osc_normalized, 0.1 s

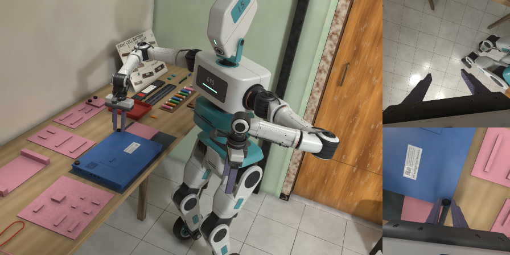R 404 -329 49, 0 0 -100, 62 -78 0, 29. L 304 355 175, 0 -1 -100, -57 -82 1, 94. Base. Camera 1185 1168 1094, -55 -66 -51, -81 58 12

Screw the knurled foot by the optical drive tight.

[0.000, 0.000, 0.000, 0.000, 0.002, 0.333, 0.55, 0.000, 0.000, 0.000, 0.000, 0.000, 0.000, -0.47, 0.000, 0.000, 0.000]
